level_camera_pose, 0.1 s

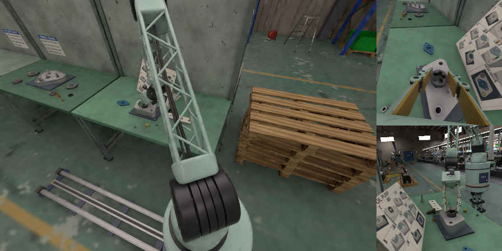R -355 756 991, -50 69 52, 73 0 69, 57. Base. Camera 859, 0 72 70, 100 0 0
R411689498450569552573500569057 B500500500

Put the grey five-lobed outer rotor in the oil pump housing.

R412691498450569553573501568047
